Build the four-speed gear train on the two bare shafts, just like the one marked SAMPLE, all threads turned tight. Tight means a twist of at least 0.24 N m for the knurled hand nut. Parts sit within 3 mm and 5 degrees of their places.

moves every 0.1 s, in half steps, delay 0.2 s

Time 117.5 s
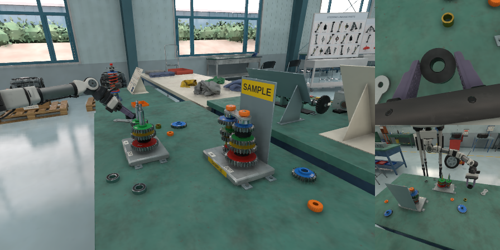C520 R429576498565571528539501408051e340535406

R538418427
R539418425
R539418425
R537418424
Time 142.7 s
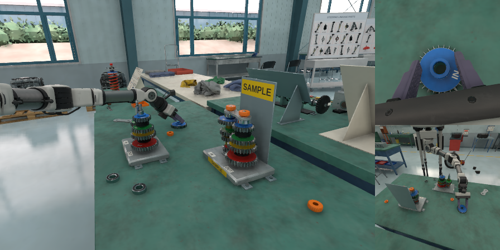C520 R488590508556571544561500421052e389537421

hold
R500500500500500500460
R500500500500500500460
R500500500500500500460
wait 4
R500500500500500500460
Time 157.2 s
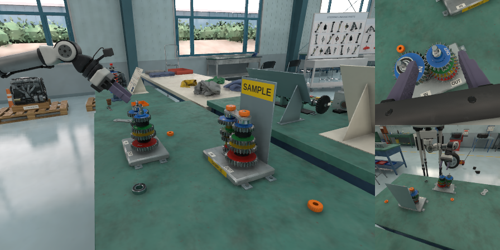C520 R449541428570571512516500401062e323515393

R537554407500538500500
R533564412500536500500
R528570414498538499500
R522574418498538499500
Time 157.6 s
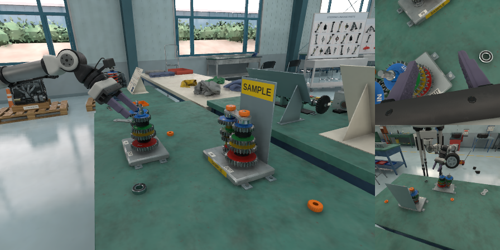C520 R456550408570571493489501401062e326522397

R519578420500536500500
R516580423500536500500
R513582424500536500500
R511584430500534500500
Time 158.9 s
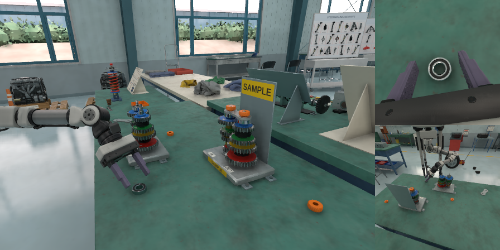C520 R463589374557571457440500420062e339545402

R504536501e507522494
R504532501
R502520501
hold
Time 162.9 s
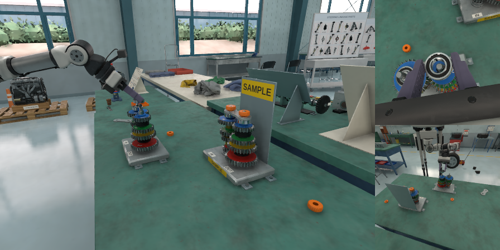C520 R457543433565571527538500408041e331516401

R504516501
R505532504
R503540503500498500500
R501536503
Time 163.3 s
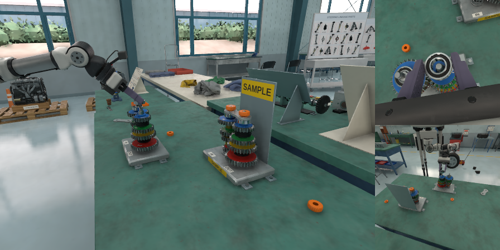C520 R458545433565571527538500408041e331517401

R500532500
R500530500
R500520500
hold
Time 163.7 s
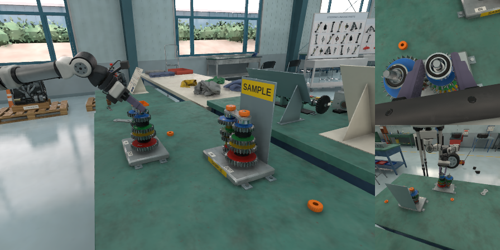C520 R458552434565571528539500408041e331521402

hold
R500502500500500500512
hold
hold
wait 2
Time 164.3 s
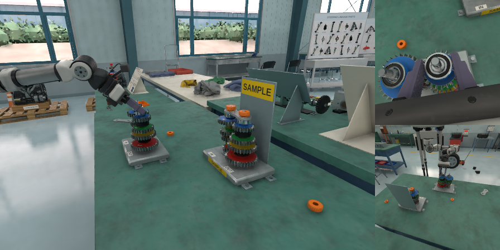C520 R458554433565571528539500408041e331523401

hold
R488498498
R465496491499502502500
R439494497498508506500
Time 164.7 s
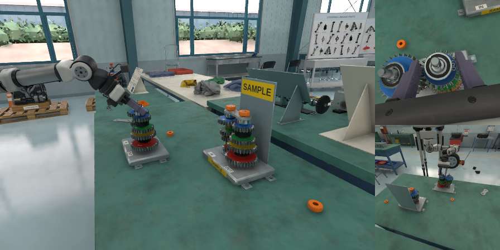C520 R458554433565571528539500408053e331523401

R418494514497516509500
R410500535496522516500
R412508553494526521500
R421522562493526525500
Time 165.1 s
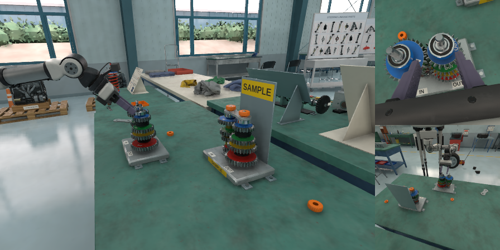C520 R447553434564573523534500406053e323521394

R427536569494522528500
R434550569495516530500
R440558569497512531500
R440562569497510531500
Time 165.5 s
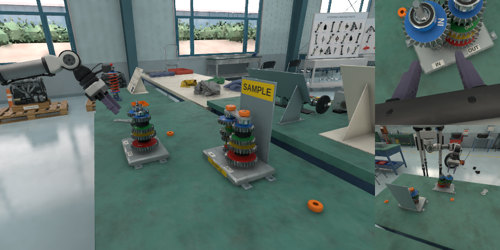C520 R432556444556582511519500402053e322519392

R439560571497512531500
R436556570498516527500
R433550571501520526500
R431546570502522524500
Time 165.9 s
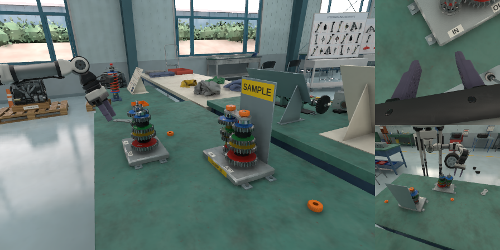C520 R419568458538593504510500401053e328517399

R435544572501522520500
R444542565501518513500
R460536551503510510500
R477524532502504505500
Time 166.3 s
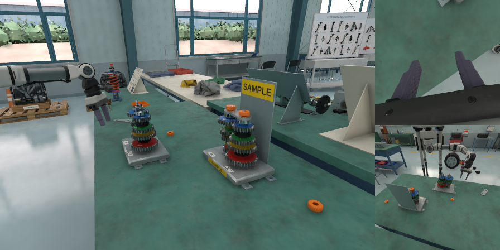C520 R403579474520598498493500400053e334517404

R490512515
hold
hold
hold
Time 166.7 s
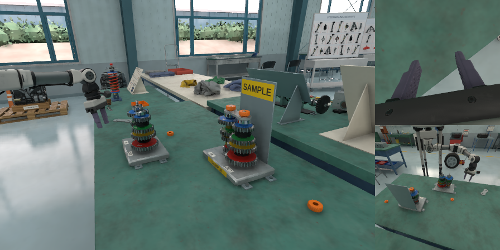C520 R397584482516599498489500401053e338519407

B503502500
B512506500
B526512500
B540518500
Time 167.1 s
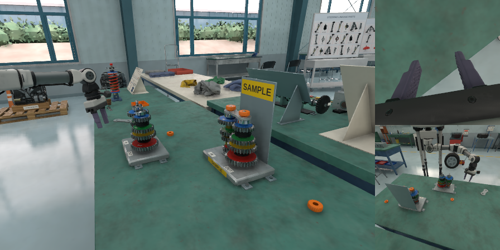C520 R397584482515599498489500401053e338519407

B550522499
B556525499
B558526500
B555525500
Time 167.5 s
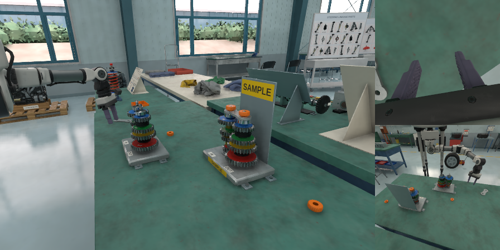C520 R407584498515599498488500401053e345519421

B549522500
B539518499
B527512500
B513506500
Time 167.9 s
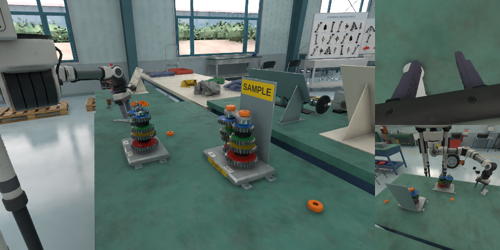C520 R417584518515599498488500401053e357519443

hold
hold
hold
R502502501
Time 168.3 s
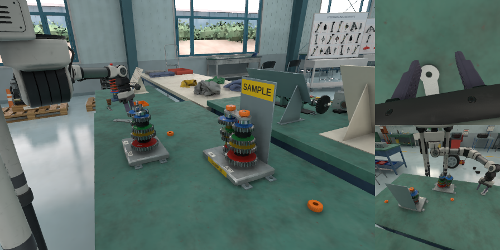C520 R421584525515599498488500401053e361519450

hold
hold
hold
hold
R480510518500504504500
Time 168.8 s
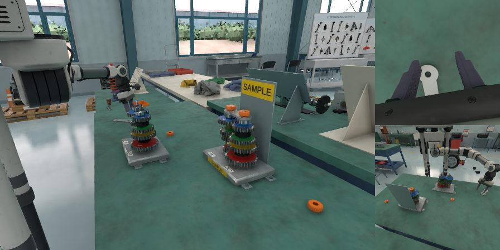C520 R421584524515599498488500401053e361519450

R458518538502510511500
R438524552504516518500
R431522553505516521500
R444524541505512517500
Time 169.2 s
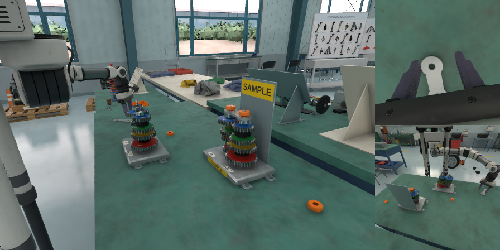C520 R415586529510599498484500401053e363519451

R465524525503508510500
R483518511
R494506504501502503500
hold
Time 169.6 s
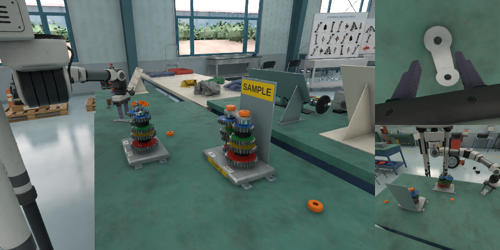C520 R405591536500600500476500403053e368520454

hold
hold
R492508493500496500500
R485518488500492500500
R487526489
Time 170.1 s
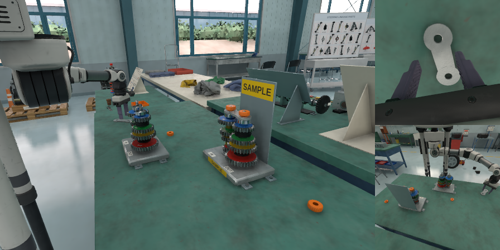C520 R405591537500600500475500403053e368520454

R495526496
R501518498
R502508501
hold
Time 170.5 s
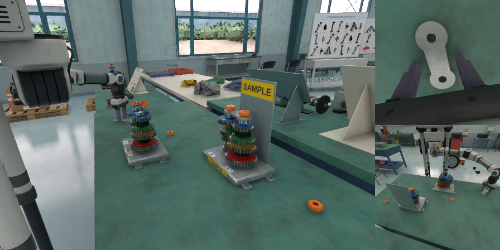C520 R403596535500600500479500402053e366522453

R500500500
R500500500500500500460
R500500500500500500460
R500500500500500500460
R500500500500500500460
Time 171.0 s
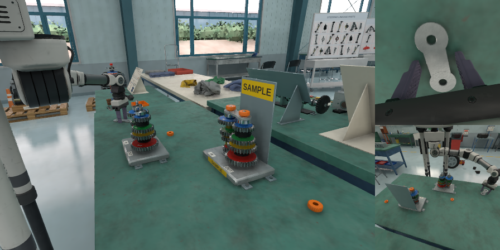C520 R403597535500600500479500402053e366522453

R500500500500500500466
hold
R501496498
R503476491500504500500
R508452477500508500500
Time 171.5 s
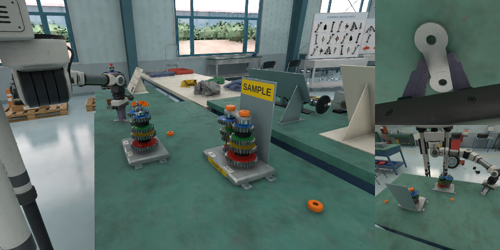C520 R403597535500600500479500402031e366522453

R517436453500516500500
R526430431500524500500
R532432418500530500500
R534436413498532499500
